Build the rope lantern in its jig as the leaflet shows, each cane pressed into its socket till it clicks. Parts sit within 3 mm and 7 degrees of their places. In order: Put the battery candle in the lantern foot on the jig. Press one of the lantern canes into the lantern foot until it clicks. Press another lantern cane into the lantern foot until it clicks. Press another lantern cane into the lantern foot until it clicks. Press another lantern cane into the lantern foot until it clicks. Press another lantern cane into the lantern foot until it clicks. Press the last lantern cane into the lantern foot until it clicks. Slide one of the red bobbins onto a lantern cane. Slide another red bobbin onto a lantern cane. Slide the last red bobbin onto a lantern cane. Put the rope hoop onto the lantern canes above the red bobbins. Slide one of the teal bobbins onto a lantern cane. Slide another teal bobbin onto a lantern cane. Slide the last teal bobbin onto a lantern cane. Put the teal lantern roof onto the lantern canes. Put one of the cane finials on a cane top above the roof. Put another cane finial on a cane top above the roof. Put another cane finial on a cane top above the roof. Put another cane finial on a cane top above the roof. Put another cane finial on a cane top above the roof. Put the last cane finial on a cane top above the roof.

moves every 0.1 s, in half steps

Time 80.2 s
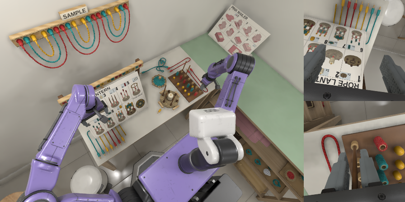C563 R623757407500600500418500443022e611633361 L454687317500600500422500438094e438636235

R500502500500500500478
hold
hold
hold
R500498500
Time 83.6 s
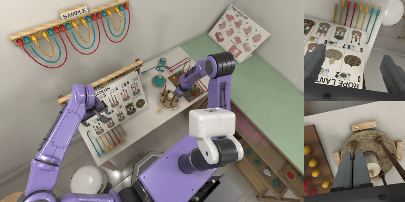C563 R574753383500600501418500443006e580621349 L454687317500600500422500438094e438636235

R501502497
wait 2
R501508497
R501516497
R501524497
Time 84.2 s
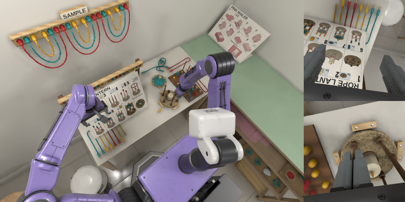C563 R574754383500600501418500443006e579622350 L454687317500600500422500438094e438636235

R501530497
R501538497
R502542499
hold
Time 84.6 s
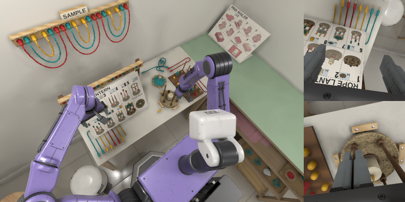C563 R574756383501600501418501443007e578623352 L454687316500600500422500438094e438636235

R501530502
hold
hold
hold
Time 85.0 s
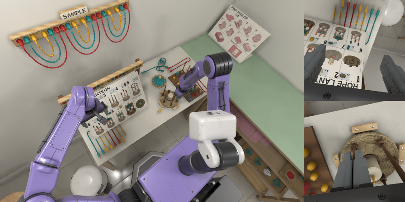C563 R574756383501600501418501443006e579624352 L454687316500600500422500438094e438636235

R500520500
R500512500
R500502500
R500494500
